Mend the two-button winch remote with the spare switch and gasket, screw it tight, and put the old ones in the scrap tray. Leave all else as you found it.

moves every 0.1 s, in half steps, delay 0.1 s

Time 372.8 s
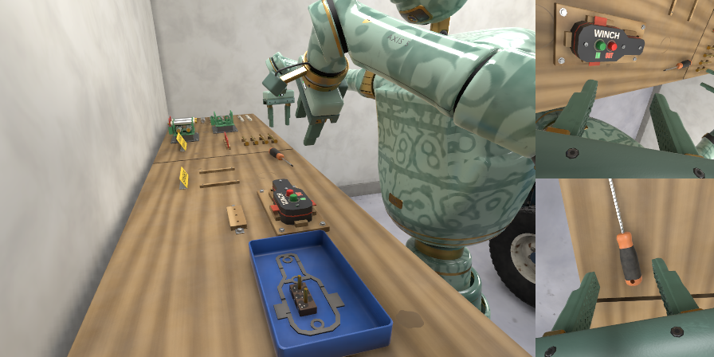C520 R509559550500600500407500463056e575519576 L517530401487575565486434573056e568516314

R502498500502498500500
hold
R500500500500500500500
R500500500
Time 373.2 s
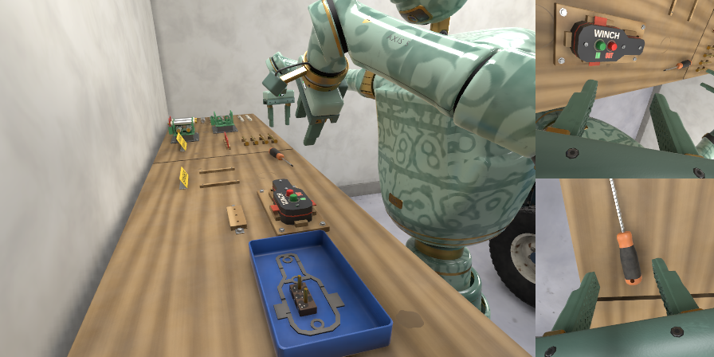C520 R509559550500600500407500462056e575519576 L517530401487575565486434573056e568516314

hold
hold
hold
hold
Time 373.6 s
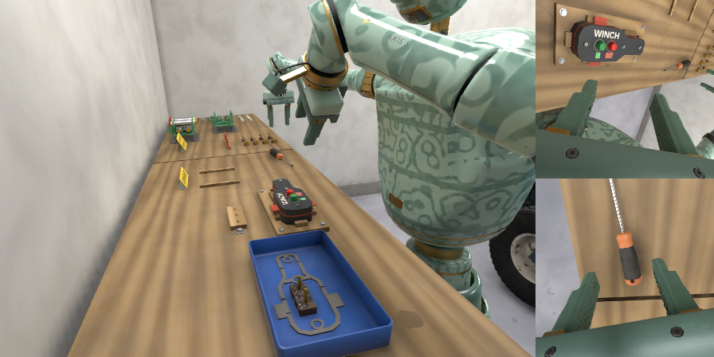C520 R509559550500600500407500463056e574519576 L517530401487575565486434573056e568516314

hold
hold
hold
hold
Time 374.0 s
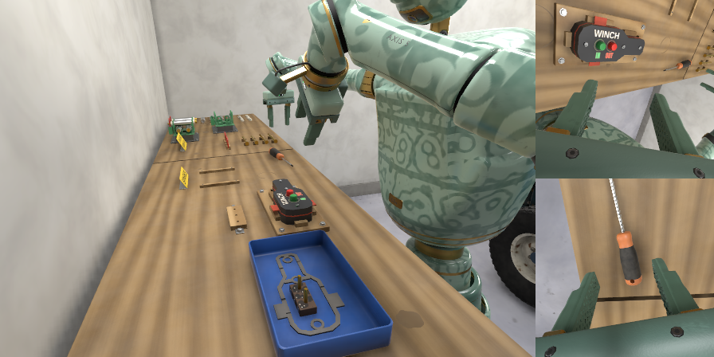C520 R509559550500600500407500463056e575519576 L517530401487575565486434573056e568516314

done
